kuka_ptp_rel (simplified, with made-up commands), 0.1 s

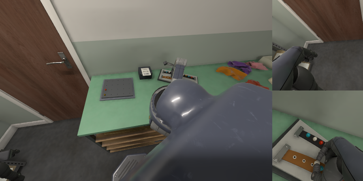R joints 79 50 -8 57 7 -70 0, 262 -793 46, 0 0 -100, 32 -95 0, 2, tips 18 34 107, 18 57 109, 7 45 63, -10 43 56, -22 42 51. L joints 60 54 -68 124 40 -98 38, 442 219 150, 0 0 -100, -100 0 0, 96, tips 15 12 123, 21 -106 124, 4 -106 125, -13 -107 122, -28 -104 102. Torso joints 559. Base. Head -50 48. Camera 83 -61 599, 43 -51 -75, -76 -65 0

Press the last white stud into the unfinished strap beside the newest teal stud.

R: PTP_REL {A1 -0.04, A2 0.05, A3 0.04, A4 -0.75, A5 0.01, A6 0.68, A7 -0.08}
R: GRIP(0.0)
